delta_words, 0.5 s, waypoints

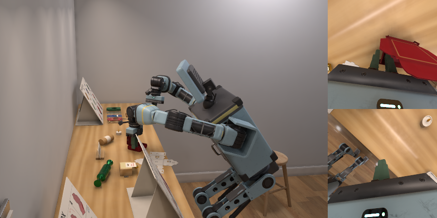R -50 646 2114, -10 97 -23, -92 0 39, 0. L -146 756 1829, 1 100 0, 45 0 89, 16. Base. Camera 789, 1 28 96, 100 -3 0

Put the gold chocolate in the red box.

R away 1 L right 20 up 40 near 50 tipnear 2 cw 9 tipleft 1 open 6 B500500500
